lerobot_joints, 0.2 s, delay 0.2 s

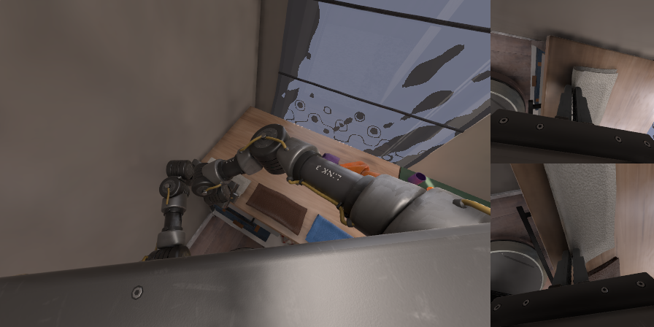R joints 66 -20 -124 68 -76 -30 136, 435 14 748, 33 -26 -91, 71 -56 42, 5. L joints 9 -10 5 88 -14 -75 60, 549 155 748, 37 -21 -90, 69 -59 42, 4. Torso joints 808. Base. Head -6 57. Camera 120 -7 1490, 54 -5 -84, -10 -99 0
{"right_j1.pos": 66.0, "right_j2.pos": -20.1, "right_j3.pos": -124.5, "right_j4.pos": 67.9, "right_j5.pos": -76.0, "right_j6.pos": -30.3, "right_j7.pos": 136.4, "right_grip.pos": 5, "left_j1.pos": 9.4, "left_j2.pos": -9.6, "left_j3.pos": 4.6, "left_j4.pos": 87.7, "left_j5.pos": -13.7, "left_j6.pos": -74.7, "left_j7.pos": 59.9, "left_grip.pos": 4, "t1.pos": 807.5, "forward.pos": 0.0, "left.pos": 0.0, "turn_left.pos": 0.0, "pan.pos": -5.7, "tilt.pos": 57.3}

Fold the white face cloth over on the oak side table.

{"right_j1.pos": 66.2, "right_j2.pos": -20.0, "right_j3.pos": -124.3, "right_j4.pos": 68.3, "right_j5.pos": -76.3, "right_j6.pos": -30.2, "right_j7.pos": 136.7, "right_grip.pos": 22, "left_j1.pos": 9.3, "left_j2.pos": -9.7, "left_j3.pos": 4.8, "left_j4.pos": 88.1, "left_j5.pos": -13.8, "left_j6.pos": -75.1, "left_j7.pos": 59.8, "left_grip.pos": 22, "t1.pos": 807.6, "forward.pos": 0.0, "left.pos": 0.0, "turn_left.pos": 0.0, "pan.pos": -5.7, "tilt.pos": 57.3}
